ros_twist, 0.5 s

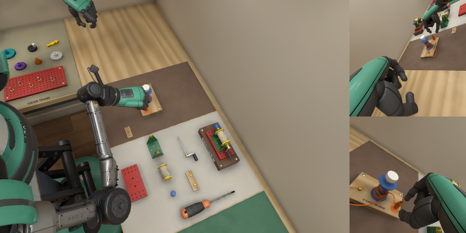R 459 71 78, 24 2 -97, 96 -15 24, 10, tips 15 29 124, 15 65 125, 6 43 74, -10 40 66, -22 39 59. L 395 432 171, 15 -22 -97, -57 78 -26, 14, tips 18 -27 106, 17 -67 107, 6 -44 74, -10 -40 66, -22 -40 59. Base. Camera 331 -373 785, 27 42 -87, 89 -45 6

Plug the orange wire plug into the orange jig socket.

right_twist: {linear: {x: 0.000, y: 0.004, z: -0.030}, angular: {x: 0.00, y: 0.00, z: 0.00}}
right_gripper: {position: 0.010}
right_thumb: {thumb_x: 0.000, thumb_y: 0.000, thumb_z: 0.000}
right_index: {index_x: 0.000, index_y: 0.000, index_z: 0.000}
right_middle: {middle_x: 0.000, middle_y: 0.000, middle_z: 0.000}
right_ring: {ring_x: 0.000, ring_y: 0.000, ring_z: 0.000}
right_little: {little_x: 0.000, little_y: 0.000, little_z: 0.000}
left_twist: {linear: {x: 0.000, y: 0.000, z: 0.000}, angular: {x: 0.00, y: 0.00, z: 0.00}}
left_gripper: {position: 0.014}
left_thumb: {thumb_x: 0.000, thumb_y: 0.000, thumb_z: 0.000}
left_index: {index_x: 0.000, index_y: 0.000, index_z: 0.000}
left_middle: {middle_x: 0.000, middle_y: 0.000, middle_z: 0.000}
left_ring: {ring_x: 0.000, ring_y: 0.000, ring_z: 0.000}
left_little: {little_x: 0.000, little_y: 0.000, little_z: 0.000}
cmd_vel: {linear: {x: 0.000, y: 0.000}, angular: {z: 0.000}}
